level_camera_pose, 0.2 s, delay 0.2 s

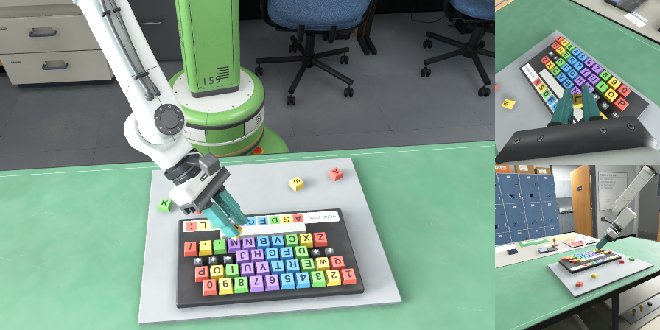R -25 627 461, 61 72 -35, -50 0 -87, 21. Base. Camera 722, 0 72 70, 100 0 0
R494657365561572465450500413021 B500500500

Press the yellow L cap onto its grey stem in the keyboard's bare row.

R485658357578562499499500400015
